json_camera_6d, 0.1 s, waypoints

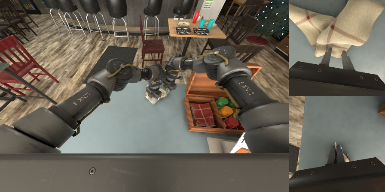R 197 -42 816, 6 54 84, 47 73 -50, 3. L 67 27 771, 1 58 81, 72 56 -41, 32. Base. Head 0 54. Camera 662, 0 -58 -81
{"right": {"position": [0.197, -0.042, 0.816], "rotation": [0.881, -0.423, 0.210, 0.469, 0.729, -0.499], "gripper": 0.003}, "left": {"position": [0.067, 0.027, 0.771], "rotation": [0.692, -0.590, 0.416, 0.721, 0.562, -0.405], "gripper": 0.032}, "base": [0.000, 0.000, 0.000], "head": [-0.001, 0.950]}

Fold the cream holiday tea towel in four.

{"right": {"position": [0.197, -0.042, 0.815], "rotation": [0.880, -0.426, 0.208, 0.471, 0.731, -0.493], "gripper": 0.005}, "left": {"position": [0.067, 0.026, 0.770], "rotation": [0.700, -0.584, 0.410, 0.714, 0.568, -0.411], "gripper": 0.029}, "base": [0.000, 0.000, 0.001], "head": [0.007, 0.952]}
